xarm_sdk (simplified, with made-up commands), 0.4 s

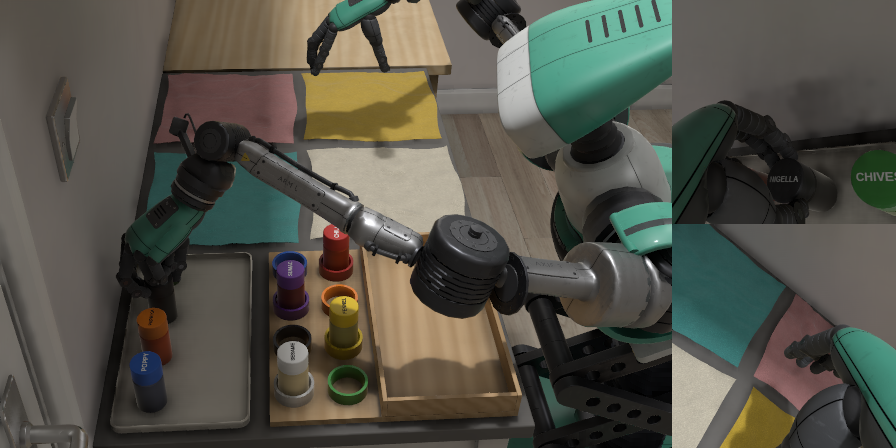R 498 -283 161, 0 0 -100, 100 0 0, 96, tips 15 -12 123, 21 106 124, 4 106 125, -13 107 122, -28 104 102. L 788 137 74, 0 0 -100, -88 -47 0, 30, tips 15 -24 124, 24 -69 125, 6 -70 125, -10 -41 58, -21 -40 53. Base. Camera 617 1008 863, -6 -78 -63, -100 7 1
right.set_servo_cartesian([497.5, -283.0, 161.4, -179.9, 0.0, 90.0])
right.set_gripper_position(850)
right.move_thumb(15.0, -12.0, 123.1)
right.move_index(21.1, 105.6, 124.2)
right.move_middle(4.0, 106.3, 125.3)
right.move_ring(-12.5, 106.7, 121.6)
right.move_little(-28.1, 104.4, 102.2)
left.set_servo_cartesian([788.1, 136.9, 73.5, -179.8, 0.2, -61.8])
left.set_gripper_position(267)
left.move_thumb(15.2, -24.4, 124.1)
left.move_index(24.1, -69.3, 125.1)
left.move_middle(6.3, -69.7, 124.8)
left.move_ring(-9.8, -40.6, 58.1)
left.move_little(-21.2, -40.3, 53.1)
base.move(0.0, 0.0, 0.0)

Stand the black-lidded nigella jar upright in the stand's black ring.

right.set_servo_cartesian([497.4, -282.9, 161.5, -180.0, 0.0, 90.0])
left.set_servo_cartesian([777.6, 143.2, 105.0, -179.8, 0.1, -61.8])
left.set_gripper_position(139)
left.move_thumb(16.5, -44.2, 118.7)
left.move_index(22.6, -58.1, 122.4)
left.move_middle(6.0, -59.1, 121.1)
left.move_ring(-10.4, -41.2, 57.0)
left.move_little(-20.9, -40.7, 52.0)
